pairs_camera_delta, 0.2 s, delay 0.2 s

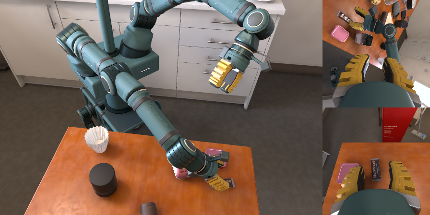R 196 220 819, 71 46 54, 6 72 -69, 53. L 178 -66 742, -49 84 22, -71 -23 -67, 33. Camera 831, 0 -69 -73

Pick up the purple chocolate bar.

R: position x=-5 y=+22 z=+21 rotation rx=+0.5 ry=+2.7 rz=-6.1 grip=-5 | L: position x=+0 y=+0 z=+0 grip=-1
